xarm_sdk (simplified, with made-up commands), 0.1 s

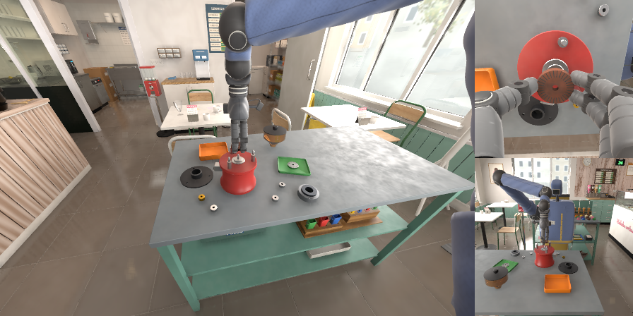R 670 -82 1036, 0 0 -100, -100 5 0, 42, tips 0 -33 176, 15 32 178, -15 32 178. Camera 143 -15 1336, 82 -10 -57, -12 -99 0
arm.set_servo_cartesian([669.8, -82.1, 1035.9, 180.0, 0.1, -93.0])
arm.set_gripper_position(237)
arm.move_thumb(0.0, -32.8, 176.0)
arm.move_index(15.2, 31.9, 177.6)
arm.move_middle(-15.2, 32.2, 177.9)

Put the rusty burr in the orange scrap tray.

arm.set_servo_cartesian([686.7, -74.2, 1049.4, 179.9, 0.1, -96.5])
arm.set_gripper_position(155)
arm.move_thumb(0.0, 0.3, 163.2)
arm.move_index(15.2, 6.2, 169.6)
arm.move_middle(-15.2, 6.3, 169.7)
